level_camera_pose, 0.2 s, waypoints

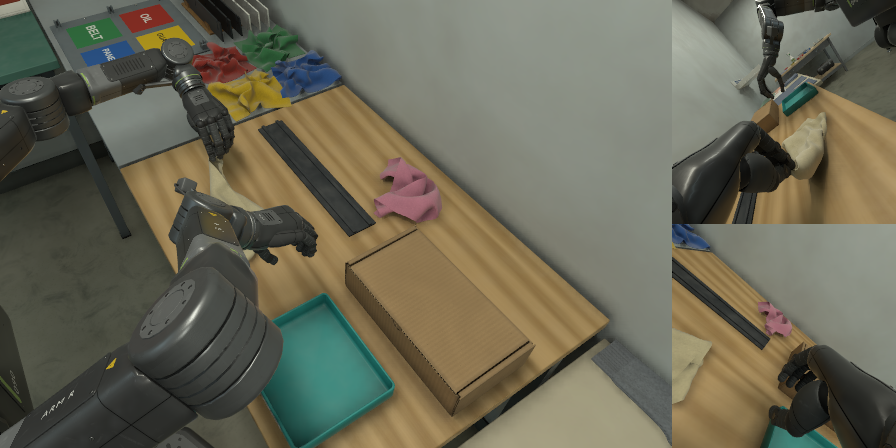R -90 708 552, 11 99 9, 78 -14 61, 34, tips 14 23 124, 21 71 125, 4 71 125, -13 72 122, -28 74 110. L -267 752 855, 23 91 -35, -49 41 77, 0, tips 13 -48 123, 22 -51 126, 5 -53 127, -13 -47 122, -27 -49 109. Base. Camera 841, 0 76 65, 100 0 0
R478677388511599509578486561034t500500500i500500500m500500500r500500500l500500500 L433688464523591465451541577000t500500500i500500500m500500500r500500500l500500500 B500500500

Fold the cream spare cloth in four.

R477677388i500499500m500499500r500499500l500499500 L434688463523591465451542576000t506474485i497521490m500512493 B500504500
